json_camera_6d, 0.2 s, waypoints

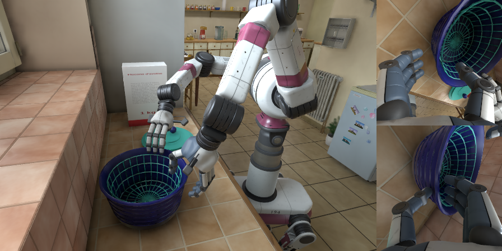R -111 88 771, -15 93 -34, -10 -36 -93, 24, tips 0 -23 145, 23 18 146, 0 18 146, -23 18 146. L -9 148 606, -37 74 57, -80 -56 21, 64, tips 0 42 145, 23 -39 147, 0 -40 147, -23 -39 147. Camera 567, 2 -89 -46
{"right": {"position": [-0.111, 0.088, 0.771], "rotation": [0.983, 0.104, -0.148, -0.102, -0.361, -0.927], "gripper": 0.024, "thumb": [0.000, -0.023, 0.145], "index": [0.023, 0.018, 0.146], "middle": [0.000, 0.018, 0.146], "ring": [-0.023, 0.018, 0.146]}, "left": {"position": [-0.009, 0.148, 0.606], "rotation": [-0.476, 0.376, -0.795, -0.800, -0.561, 0.213], "gripper": 0.064, "thumb": [0.000, 0.042, 0.145], "index": [0.023, -0.039, 0.147], "middle": [0.000, -0.040, 0.147], "ring": [-0.023, -0.039, 0.147]}}

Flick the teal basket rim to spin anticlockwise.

{"right": {"position": [-0.111, 0.088, 0.771], "rotation": [0.983, 0.104, -0.148, -0.102, -0.361, -0.927], "gripper": 0.021, "thumb": [0.000, -0.024, 0.144], "index": [0.023, 0.014, 0.146], "middle": [0.000, 0.014, 0.146], "ring": [-0.023, 0.014, 0.146]}, "left": {"position": [-0.018, 0.139, 0.581], "rotation": [-0.434, 0.343, -0.833, -0.840, -0.488, 0.236], "gripper": 0.070, "thumb": [0.000, 0.045, 0.145], "index": [0.023, -0.043, 0.146], "middle": [0.000, -0.043, 0.147], "ring": [-0.023, -0.043, 0.146]}}
